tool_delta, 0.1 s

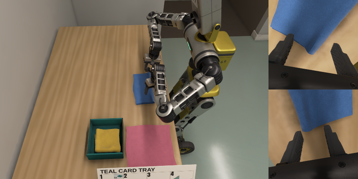R 105 1051 1009, -19 98 -1, -98 -19 -6, 40. L 112 1055 805, -16 99 -2, 90 15 41, 70. Base. Camera 1128, 0 79 61, 100 0 0

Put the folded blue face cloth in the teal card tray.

R493502498501500500500 L510500500499500485500 B500500500
